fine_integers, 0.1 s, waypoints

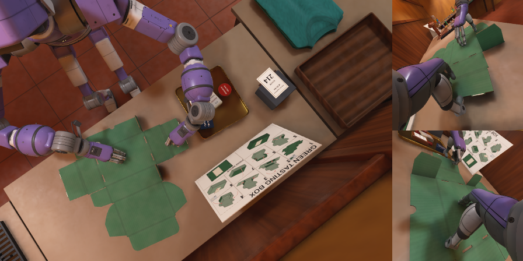R 477 -46 15, 2 1 -100, 67 74 2, 96, tips 15 -10 122, 21 106 124, 4 111 125, -13 107 122. L 543 238 22, 3 -9 -100, -29 95 -10, 31, tips 15 -14 108, 16 -77 107, 6 -43 74, -10 -40 66. Base. Camera 711 245 1179, -14 6 -99, 42 91 0
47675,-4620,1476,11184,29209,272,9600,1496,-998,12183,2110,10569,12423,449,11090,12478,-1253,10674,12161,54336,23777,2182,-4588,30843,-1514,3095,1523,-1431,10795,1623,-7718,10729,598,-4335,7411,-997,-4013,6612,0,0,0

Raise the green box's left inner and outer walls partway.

47524,-4707,438,11137,29348,-32,9600,1583,-777,12254,2112,10562,12425,430,10682,12574,-1256,10666,12164,54397,21820,4403,-4607,30879,-1716,1406,1701,-2037,10497,1625,-7722,10725,600,-4336,7421,-998,-4013,6620,-26,-41,-2
